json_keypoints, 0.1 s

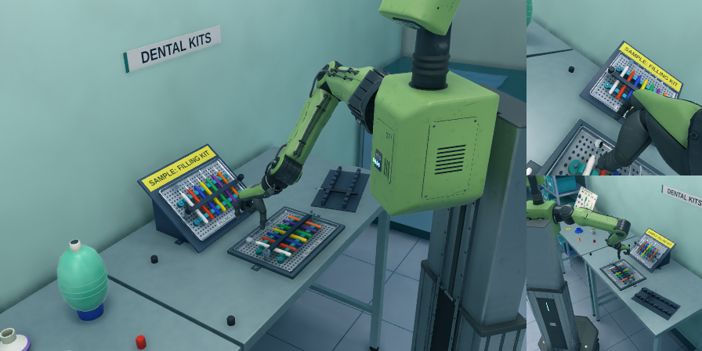R 311 -471 93, 7 -2 -100, 68 -73 7, 47, tips 15 4 124, 15 88 125, 7 44 74, -10 40 66. Base. Camera 547 847 917, -19 -87 -45, -97 23 -4
{"arm": {"points": [302.2, -468.5, 212.5, 288.0, -446.9, 90.7, 333.6, -495.7, 95.1], "thumb": [15.4, 3.8, 124.4], "index": [15.1, 87.8, 125.2], "middle": [6.6, 43.6, 74.4], "ring": [-9.9, 40.4, 65.8]}, "base": [0.0, 0.0, 0.000]}

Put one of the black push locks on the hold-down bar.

{"arm": {"points": [330.1, -468.4, 217.3, 331.7, -454.5, 95.6, 366.4, -489.5, 102.2], "thumb": [15.4, 17.8, 124.4], "index": [15.2, 74.8, 125.2], "middle": [6.6, 43.7, 73.7], "ring": [-9.9, 40.4, 65.9]}, "base": [-0.1, 0.0, 0.000]}
